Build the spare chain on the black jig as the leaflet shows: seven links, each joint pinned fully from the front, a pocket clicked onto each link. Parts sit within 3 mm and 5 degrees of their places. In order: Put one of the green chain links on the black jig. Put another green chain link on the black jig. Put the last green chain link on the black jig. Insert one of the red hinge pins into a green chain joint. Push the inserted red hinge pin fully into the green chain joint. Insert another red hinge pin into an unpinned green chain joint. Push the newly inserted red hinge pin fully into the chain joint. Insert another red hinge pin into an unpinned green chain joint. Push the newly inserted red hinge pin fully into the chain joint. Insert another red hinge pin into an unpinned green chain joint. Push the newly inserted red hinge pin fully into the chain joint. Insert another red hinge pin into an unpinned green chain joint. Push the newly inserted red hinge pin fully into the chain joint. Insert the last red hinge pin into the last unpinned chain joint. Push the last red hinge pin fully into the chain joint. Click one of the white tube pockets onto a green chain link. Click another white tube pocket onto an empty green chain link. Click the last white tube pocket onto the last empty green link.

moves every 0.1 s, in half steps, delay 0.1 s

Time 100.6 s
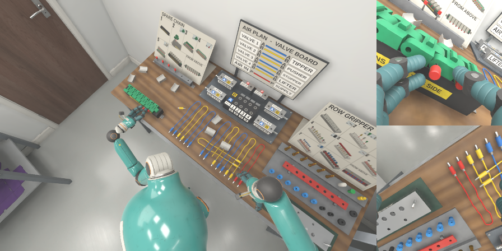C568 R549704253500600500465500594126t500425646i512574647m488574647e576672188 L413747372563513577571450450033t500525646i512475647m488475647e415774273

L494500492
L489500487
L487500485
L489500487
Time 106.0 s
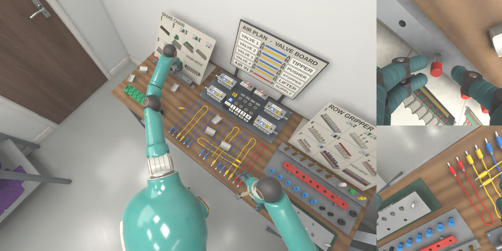C568 R549704253500600500465500594126t500425646i512574647m488574647e576672188 L460743443498596529400500490025t500522646i512480646m488479647e438708358

L501502496t500497500i500501501m500503500
L499502494t500494500i500504501m500505500
L499502496500500502500i500505500m500505500
Lt500494500i500506500m500505500
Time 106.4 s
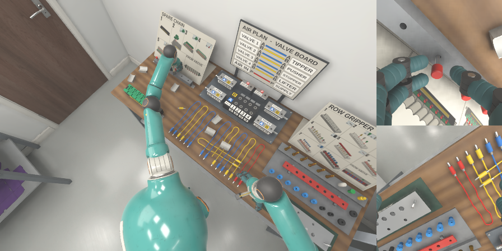C568 R549704253500600500465500594126t500425646i512574647m488574647e576672188 L460743442497596529400500490019t500518646i512482647m488482647e437709358

Lt500494500i500506500m500505500
Lt500494500i500506500m500506500
Lt500494500i500506500m500506500
Lt500494500i500506500m500506500
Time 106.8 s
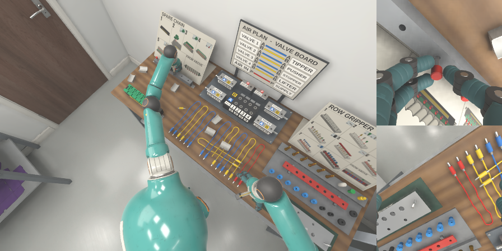C568 R549704253500600500465500594126t500425646i512574647m488574647e576672188 L460743442497596529400500490006t500511646i512488647m488488647e437709358

Lt500498499i500502499m500502499
Lt500495497i500504498m500504498
Lt500492496i500506497m500506497
Lt500492496
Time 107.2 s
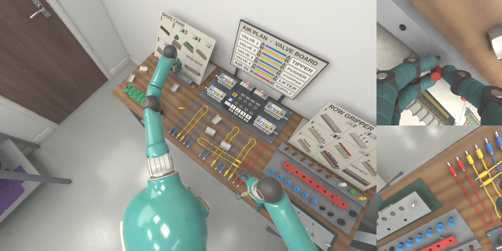C568 R549704253500600500465500594126t500425646i512574647m488574647e576672188 L460743442497596529400500490003t500510646i512490647m488490647e437709358

L500496500t500492496i500507497m500506497
L500476500t500492497
L500454500
L500442500500502500500i500506498m500506498
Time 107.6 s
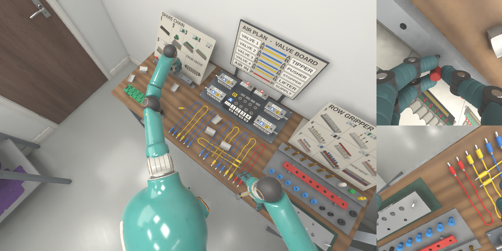C568 R549704253500600500465500594126t500425646i512574647m488574647e576672188 L460740442497596529400500490001t500509645i512490647m488490646e438706358

L497440497502506500500
L487456485504520501500
L476476472508536502500e448538486
L469484466512542503500e438550482
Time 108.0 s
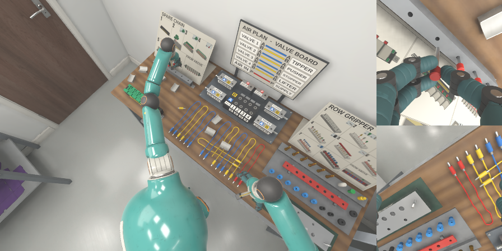C568 R549704253500600500465500594126t500425646i512574647m488574647e576672188 L459729440500595531400499502001t500509645i512490647m488491647e432706357

L462492459516550504500e428560472
L454502449519562506500e411560457
L447512443523568509500e402558443
L449508443526570512500
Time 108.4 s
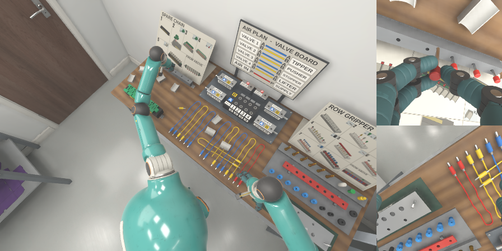C568 R549704253500600500465500594126t500425646i512574647m488574647e576672188 L450728430512590541410492542001t500509645i512490647m488491646e413719348

L449510443530568513500
L452512442531566515500
L452512442535564518500
L451510444537564519500
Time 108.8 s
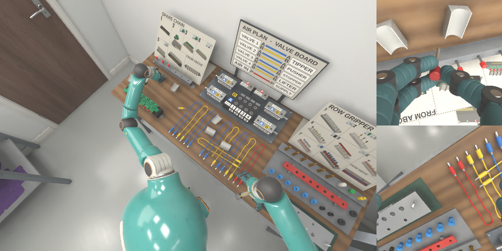C568 R549704253500600500465500594126t500425646i512574647m488574647e576672188 L439730418526581552444469576001t500509645i512490647m488491646e398731331

L451510444539562519500e459552417
L453512444542560522500e470554415
L453512444546556525500
L451510444548554525500
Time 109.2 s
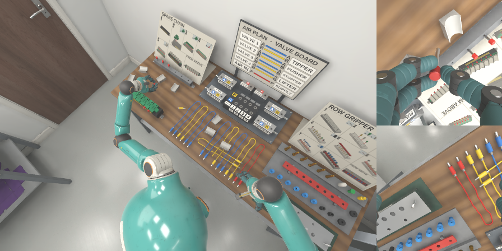C568 R549704253500600500465500594126t500425646i512574647m488574647e576672188 L429732405540568561488438577001t500509645i512490647m488491646e390742312

L451510444550552526500
L451512444551548528500e503546421
L453512444553546528500e512546427
L453512446555544529500e515540432
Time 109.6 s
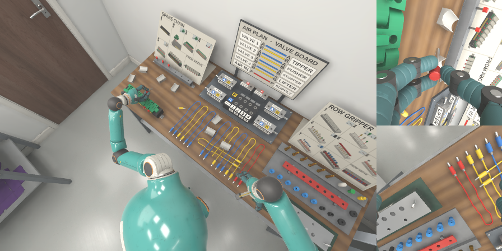C568 R549704253500600500465500594126t500425646i512574647m488574647e576672188 L418734393551553567528415545001t500509645i512490647m488491646e390752293

L451512446557540529500e520538439
L451512444560536532500e526536446
L453514444562534532500e529534455
L453518446562530532500e531530464
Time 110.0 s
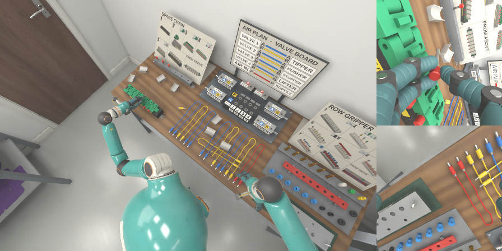C568 R549704253500600500465500594126t500425646i512574647m488574647e576672189 L407736380561535571555417494001t500508645i512490647m488491646e395760281

L452532448563526531500e535532471
L454546449561522530500e536532477
L468554462546516523500
L484550480526508512500
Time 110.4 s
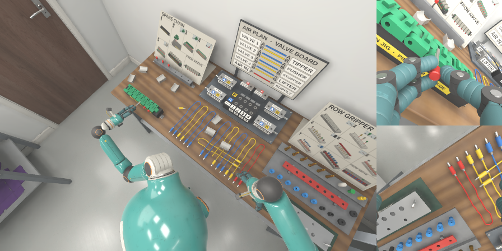C568 R549704253500600500465500594126t500425646i512574647m488574647e576673189 L397744369568518571566443451001t500508645i512490647m488491646e403767276

L495534495509504506500
L498514500
L500502500
hold
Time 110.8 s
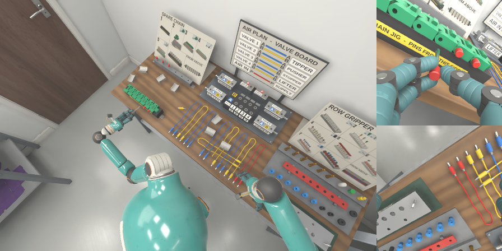C568 R549704253500600500465500594126t500425646i512574647m488574647e576672189 L396750367569515570567450445001t500508645i512490647m488491646e404768275

hold
L503492505500496500500
L508482510500492500500
L508484508500494500500
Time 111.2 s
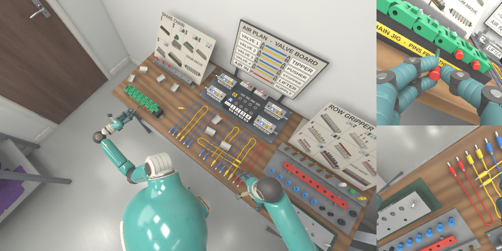C568 R549704253500600500465500594126t500425646i512574647m488574647e576672189 L397748368568515572568450446001t500508645i512490647m488491646e404768275

L503492503
L500498502500498500500
hold
hold
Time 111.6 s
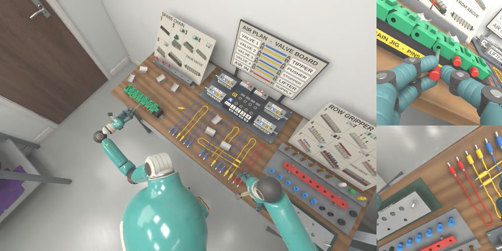C568 R549704253500600500465500594126t500425646i512574647m488574647e576672189 L398747369566516573569450448001t500508645i512490647m488491646e405768275

L502500500
L503500503
L503500505
L505500507
L505500507
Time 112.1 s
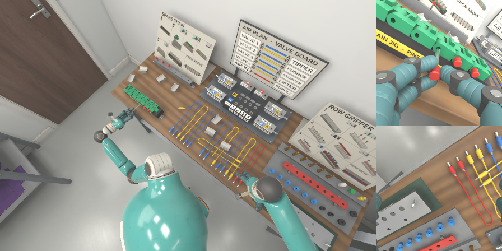C568 R549704253500600500465500594126t500425646i512574647m488574647e576672189 L398747370566516573569450448001t500508645i512490647m488491646e405768275

L505500505
L503500503
hold
hold
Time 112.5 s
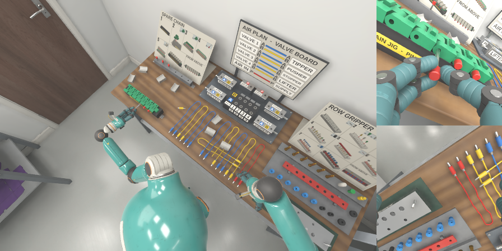C568 R549704253500600500465500594126t500425646i512574647m488574647e576672189 L399747371566516573569450448001t500508645i512490647m488491646e405769276

L506500508
L513500515
L518500520
L519500523
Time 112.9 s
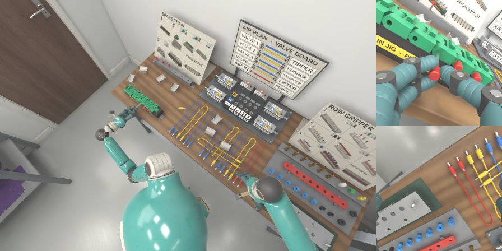C568 R549704253500600500465500594126t500425646i512574647m488574647e576672189 L401747373566516573569450448001t500508645i512490647m488491646e406769277

L519500523e510504521
L518500520e508504518
L513500515e504502511
L508500510e502502509
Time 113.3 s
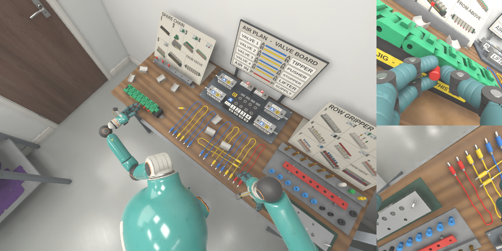C568 R549704253500600500465500594126t500425646i512574647m488574647e576672188 L405747378566516573569450448001t500508645i512490647m488491646e407770281

L503500505
hold
L500500500
hold
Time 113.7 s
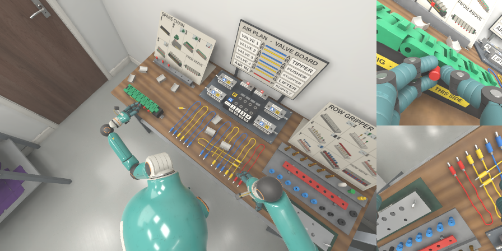C568 R549704253500600500465500594126t500425646i512574647m488574647e576672188 L406747378566516573569450448001t500508645i512490647m488491646e408770281

hold
L498500500t500499498i500501498m500500499
Lt500509500i500492500m500491500
Lt500516500i500486500m500485500
Lt500516501i500485501m500485501
